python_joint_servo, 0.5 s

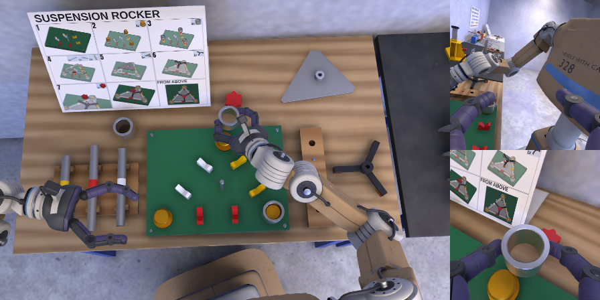R joints 21 26 -31 110 -13 -63 136, 537 -203 115, 81 12 -57, 15 -99 0, 47, tips 0 -32 146, 0 32 147. L joints 97 38 -125 85 40 72 -150, 346 84 333, -49 -87 -7, -83 45 33, 72, tips 0 45 146, 0 -44 147. Torso joints 572. Base. Camera 175 -52 1159, 26 -10 -96, -36 -93 0
right.servo_j([0.364, 0.450, -0.548, 1.918, -0.218, -1.092, 2.375])
right.gripper.move(0.047)
right.move_thumb(0.000, -0.032, 0.146)
right.move_index(0.000, 0.032, 0.147)
left.servo_j([1.687, 0.658, -2.175, 1.485, 0.694, 1.248, -2.613])
left.gripper.move(0.072)
left.move_thumb(0.000, 0.045, 0.146)
left.move_index(0.000, -0.044, 0.147)
torso.move(0.572)
base.move(0.000, 0.000, 0.000)

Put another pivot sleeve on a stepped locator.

right.servo_j([0.324, 0.506, -0.704, 2.018, -0.030, -1.114, 2.314])
right.gripper.move(0.032)
right.move_thumb(0.000, -0.011, 0.140)
right.move_index(0.000, 0.003, 0.138)
left.servo_j([1.687, 0.658, -2.174, 1.484, 0.694, 1.249, -2.612])
left.gripper.move(0.073)
left.move_thumb(0.000, 0.046, 0.145)
